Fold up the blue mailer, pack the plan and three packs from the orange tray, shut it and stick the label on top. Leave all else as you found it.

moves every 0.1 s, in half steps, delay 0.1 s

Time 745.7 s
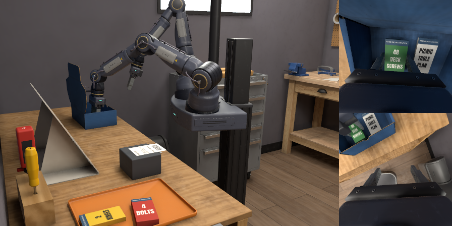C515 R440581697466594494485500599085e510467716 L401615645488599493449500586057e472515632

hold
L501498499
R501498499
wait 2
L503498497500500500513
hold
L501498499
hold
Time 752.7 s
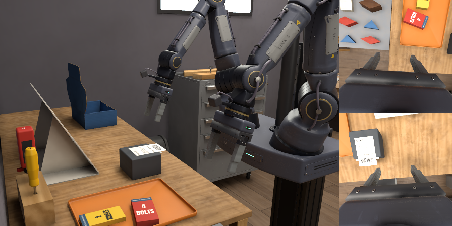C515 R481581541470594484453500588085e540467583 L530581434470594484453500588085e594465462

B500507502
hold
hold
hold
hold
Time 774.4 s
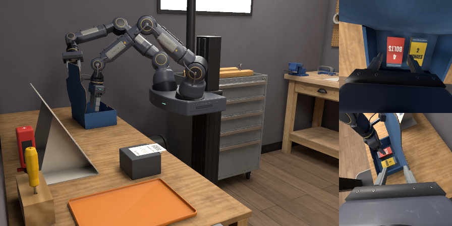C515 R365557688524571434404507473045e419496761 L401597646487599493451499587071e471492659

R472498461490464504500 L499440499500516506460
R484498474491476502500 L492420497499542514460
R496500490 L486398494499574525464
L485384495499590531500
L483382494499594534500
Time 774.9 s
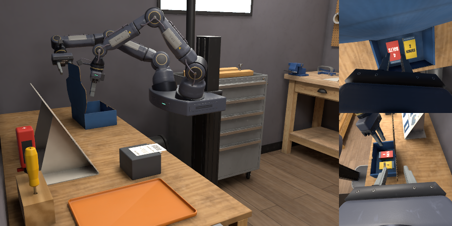C515 R359557680539566436414501449045e409513748 L398578645474597499484496599024e482482651

L479384492499594534500e549492417
L478384493499594534500e531508425
L478386496497594532500e508524432
L472392496497592532500e481538444
L446422504499566523500
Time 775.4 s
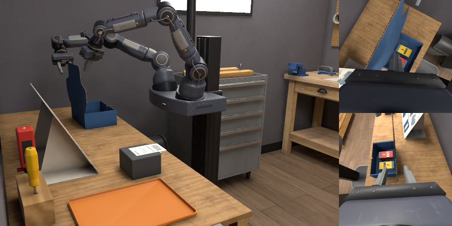C515 R359557680538567436414501449045e409513749 L392546643458586530566507574000e495480629

L417460511501532510500
L416506518501512504500
L436540516
L460538510
L483520505
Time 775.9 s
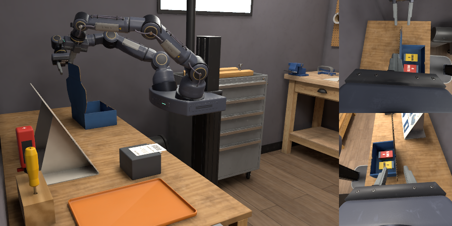C515 R358557680538567436414501450045e409513749 L374539645460581543586515549000e476496629

L497506503
hold
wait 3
L504500499
R506498500
hold
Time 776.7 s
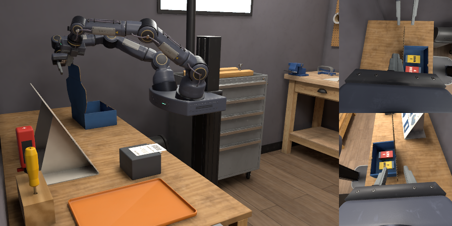C515 R359557680538567436414501449045e409513749 L371542646460581543585516550000e473499630

R504498499 L506498500
hold
hold
R513516482 L504502499
R523536466 L506504500
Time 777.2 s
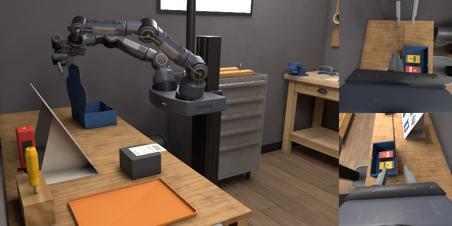C515 R359557680538567436414501449045e409513749 L372542646460581543585516550000e473499630

R527544459 L506504500
R526540460 L504502502
R524540461 L506502503
R523538463500500500460 L506504503
R515524475500500500460 L507504502
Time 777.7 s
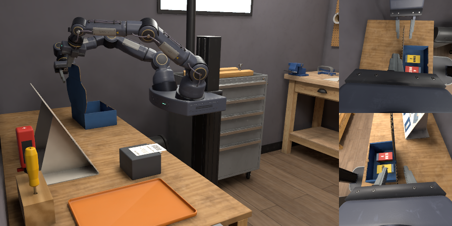C515 R365568670538567436414501449045e409513747 L372543646460581543585516550000e474498630

R506504492500500500460 L506504500
R503498500501500501460 L506502503
L506504503
hold
L506500500
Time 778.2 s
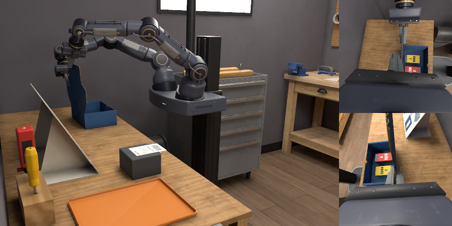C515 R366572667538567437414501449003e408514746 L373544647460581543585516550000e475497629

L511498506
L518498511
L521498516
L523498519
L530504530
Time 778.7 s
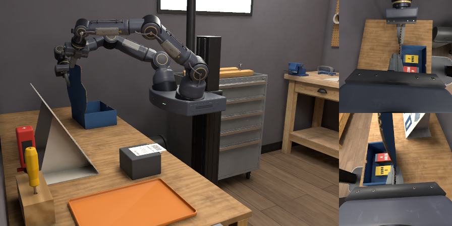C515 R366572667539567437414501449002e408514746 L375544649460581543585516550000e478494629

L538512538
L541526538
L536542530
L530552524
L525558518
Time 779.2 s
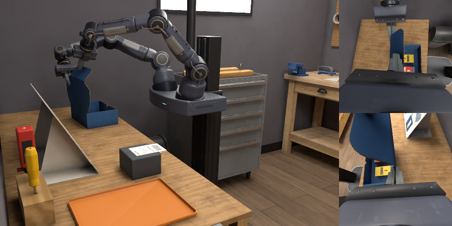C515 R367572667539567437415500448003e408514746 L383549655459581542585517550000e485488628

L522560515
L519558515
L507554505
L493548495
L492534494
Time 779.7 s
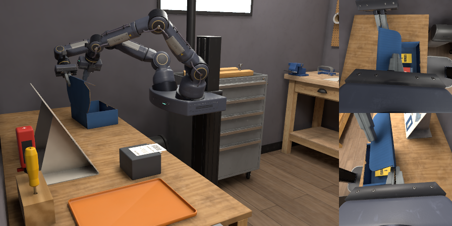C515 R366572667539567437415500448003e408514746 L387563658459580543585517550000e485489626

L497518497
hold
hold
hold
L523460490499498496500
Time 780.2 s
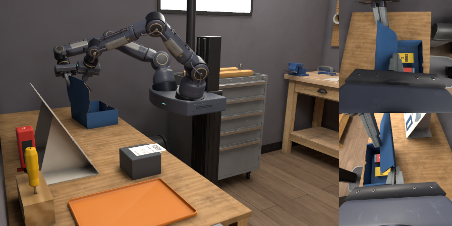C515 R366572667539567437415501448003e408515745 L386567658460581543585516550000e483492625

R504498499500504500521 L542418478500498492500
L542406448500496492500
L530422423500498492540
L525442406500498492500
R499498501 L528464398500498492500
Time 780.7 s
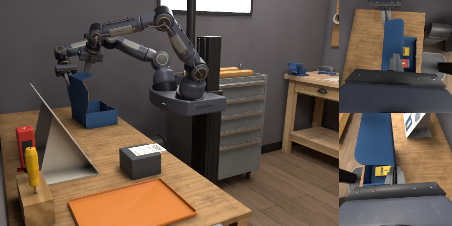C515 R367571667539567437414501449015e408514746 L394549645464583542585510552000e491485624

R491496519510500505500 L534496395500496492500
R480496537519498512500 L537524398500496492500
R476494544523496517500 L538540400500498492500
R476496544523494517500 L536544407500498492500
R476496544522494515500 L527554426502498493500
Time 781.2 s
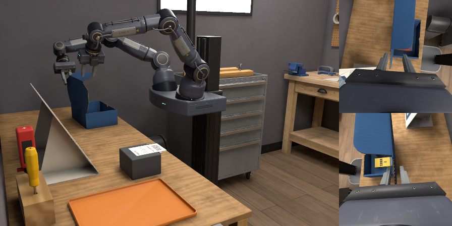C515 R362571675533578447415500448024e410512744 L403553617470586542584503554040e495489615

R479496539519496512500 L514558457500498494500e485528484
R486496526514498509500 L506540480e485518495
R495498513 L503516494
R501498504
hold
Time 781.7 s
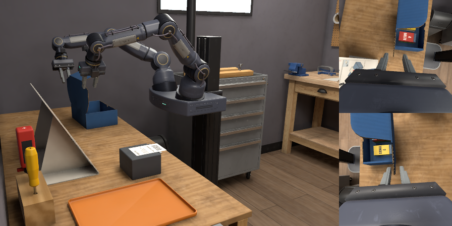C515 R357570681528586458416500445024e411510742 L405563608473587542584500555040e494494610

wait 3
L501498501
hold
L501498501
hold
hold
R504498502500502500496 L494514505500502500496
R506498500 L488528511
R506498500501502501500 L487534512500504500500
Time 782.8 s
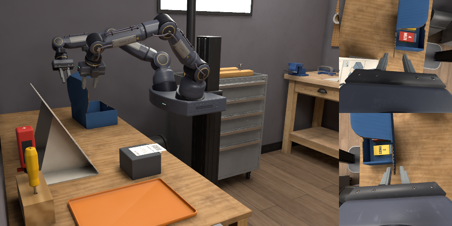C515 R357570681527586458416500446024e411510742 L404564608473587542584500554040e493495610

R508498500500504500496 L490532512
L494518508499502501496
R504500502500500500496 L500504503
L503498500500500500496
R503498500499500501497
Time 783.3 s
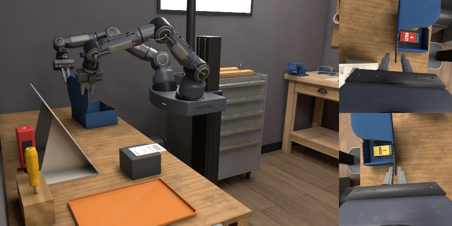C515 R358570681527586457415500447011e411508743 L402570611474587542585500552032e489498610

L503498500500500500496
R501498501500500500497
L503498500500500500496
hold
L501500501500500500496
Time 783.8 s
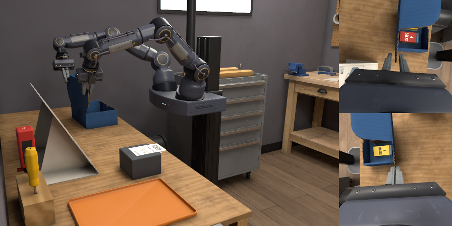C515 R358570681527586457415500447002e411508743 L402570610474587542585500553020e489498610

hold
L501498501500500500496
hold
L503498500500500500497
hold
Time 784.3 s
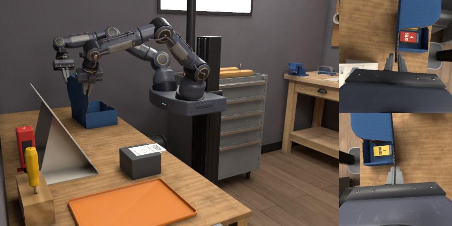C515 R358570681527586457415500447002e411508743 L402570610474587542585500553012e489498610

L503498500501500501497
hold
hold
R504498502500500503500 L504498502497498503500
R514500509494506511500 L512500508493494510497
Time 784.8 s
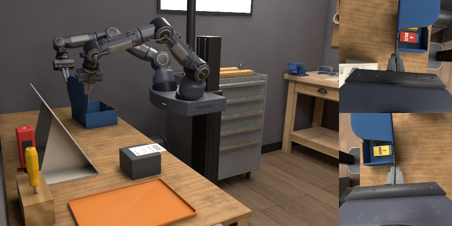C515 R358570681527586457415500447002e411508743 L402570610474586543585500552003e489498610

R525500515488512519500 L525500515488488519500
R536504521482518525500 L534504523488480528500
R540508523479526527500 L537508526486474532506
R544512522476536525500 L538514530492464532500
R546516520474546519500 L537516531497454532500
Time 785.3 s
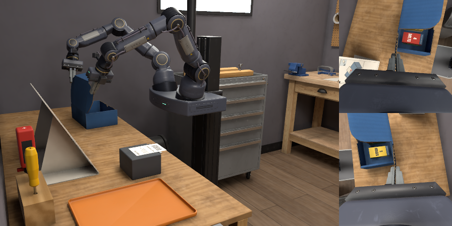C515 R364571685505583444410479461002e422493759 L408571615452583529575521563002e504486612

R543516512473556506500 L527516532506444527500
R539516504473564498500 L520516533515436522500
R537512496474570489500 L514514536522430518500
R537510490475574485500 L507512537526426517500e462490535
R536508483474576483500 L500508538528424515500e446498536
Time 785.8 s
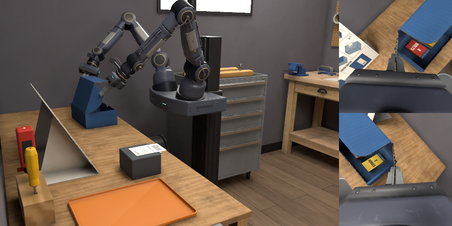C515 R375575688465567435406472520002e433486774 L416575623426567498523529593002e512478618

R536508480474576483500 L496508539528426515500e436506537
R532508476472572485500 L493508539528428518500
R531510474472568488500 L491510538525432521500
R529514479470556495500 L494514535517442525506
R523520487473540506500 L499518525509458527500
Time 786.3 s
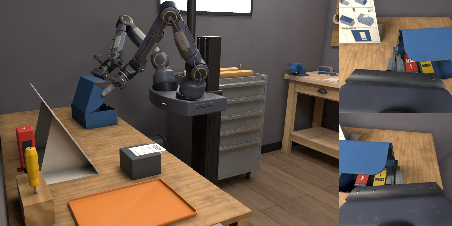C515 R384577684434560455442496581003e426491769 L415577633430560461454503589003e496480628

R520524495474526513500 L505524520500474527500
R517528501478514518500e443580476 L509528513495486527500
R515532505482506519500 L512532510492494524500
R513534505485500516500 L511534509492498521500
R511532503488500514500 L510532507492500518500
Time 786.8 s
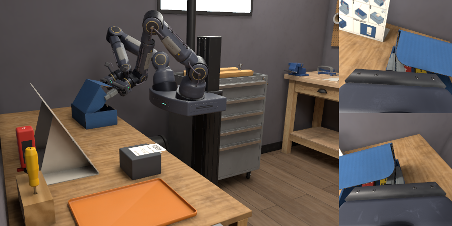C515 R389583683418541459460510591002e411510762 L417583638427541445437490577003e478491636

R508528503491500511500 L508528506494500514500
R506520500493500507500 L506520503497500508500
R501512499 L501512501
hold
R500504497
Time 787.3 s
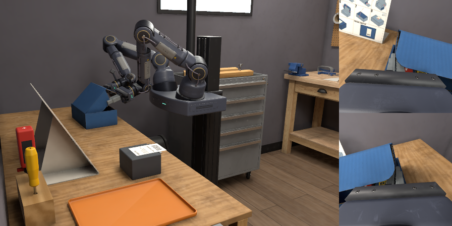C515 R391588684415529456458513590002e406522759 L419588639423529443438488578002e468500640

hold
hold
R499504501500500497516
R496504504
R494504505
R497502508
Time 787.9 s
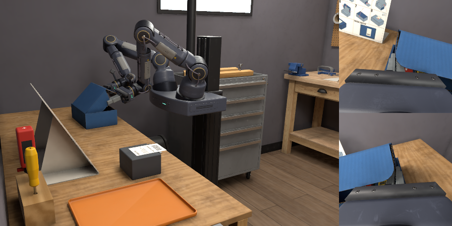C515 R391589685415529456457512590003e406521759 L419589639423529443438488578002e468501640

R515496516
R533488527
R532482538e507490526
R518484546
R501486551
